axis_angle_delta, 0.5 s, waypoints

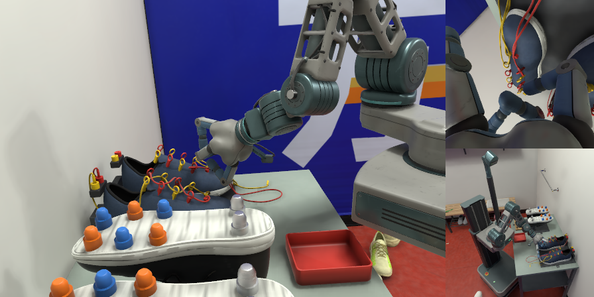R 512 250 126, 84 15 -52, -12 99 9, 84, tips 0 -126 136, 21 0 124, 0 -23 99, -21 0 125. Base. Camera -122 708 433, 72 -60 -34, -66 -75 -7

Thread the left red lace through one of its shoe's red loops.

position: 2.0 0.6 -1.7; rotation: 0.72 0.51 -0.48 7.6; gripper: 8.4; index: 0.0 0.0 0.0; middle: 0.0 0.0 -0.1; ring: 0.0 0.0 -0.1
base: 0.0 0.0 0.0
